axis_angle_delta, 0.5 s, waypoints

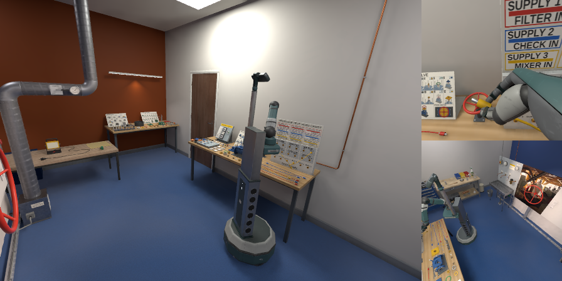R 378 535 1139, -14 71 -69, 97 23 4, 4, tips 15 32 124, 16 58 126, 7 45 63. Base. Camera -883 -1442 1711, 24 93 -28, 97 -23 5

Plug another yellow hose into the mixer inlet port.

position: -2.8 1.2 8.6; rotation: 0.96 0.14 0.25 4.4; gripper: 0.0; thumb: 0.2 1.0 -0.3; index: 0.1 -0.9 -0.3; middle: 0.0 0.0 0.0
base: 0.0 0.0 0.0
